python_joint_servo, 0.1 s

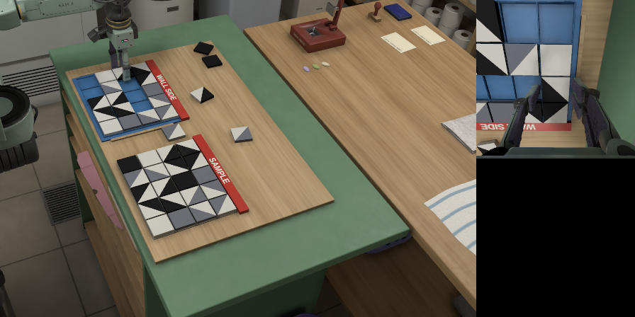R joints -95 102 84 101 -103 -94 -7, 591 340 40, 0 0 -100, 0 100 0, 56. Torso joints 618. Base. Camera 192 -1008 1081, 37 61 -70, 89 -45 8
arm.servo_j([-1.658, 1.778, 1.458, 1.770, -1.797, -1.635, -0.131])
arm.gripper.move(0.056)
torso.move(0.618)
base.move(0.000, 0.000, 0.000)

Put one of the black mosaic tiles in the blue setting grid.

arm.servo_j([-1.657, 1.785, 1.448, 1.766, -1.805, -1.644, -0.129])
